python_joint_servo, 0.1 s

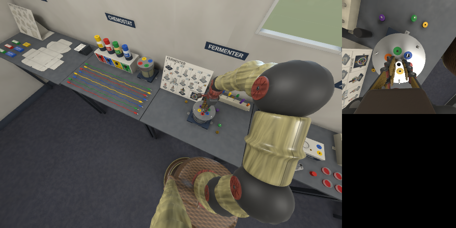R joints -17 11 32 100 2 37 81, 518 151 953, -1 2 -100, -91 -40 0, 23. Torso joints 252. Base. Camera 35 218 1722, 40 17 -90, 40 -92 0
arm.servo_j([-0.289, 0.193, 0.552, 1.753, 0.032, 0.644, 1.419])
arm.gripper.move(0.023)
torso.move(0.252)
base.move(0.000, 0.000, 0.000)

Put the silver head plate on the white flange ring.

arm.servo_j([-0.289, 0.193, 0.552, 1.753, 0.031, 0.646, 1.420])
arm.gripper.move(0.034)
